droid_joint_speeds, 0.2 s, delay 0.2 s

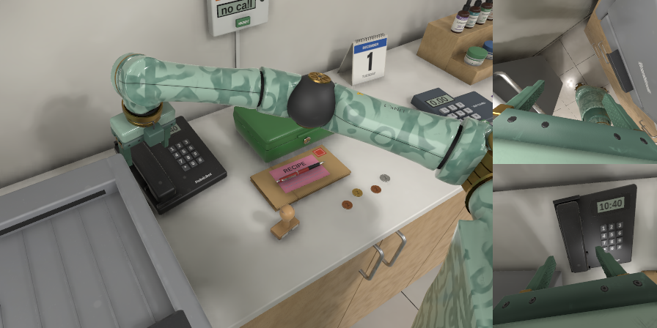R joints 104 18 -78 40 106 -112 92, 714 -263 1014, 22 -16 -96, -57 -82 0, 76. L joints 116 55 -90 87 145 -130 80, 533 355 1057, 0 0 -100, 0 -100 0, 110. Torso joints 264. Camera 382 220 1546, 16 -67 -72, -97 -24 1

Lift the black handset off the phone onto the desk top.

[0.00, -0.04, 0.00, -0.07, -0.02, 0.03, -0.05, 0.31, 0.00, 0.01, 0.00, 0.00, 0.00, 0.00, -0.01, 0.00, 0.000]
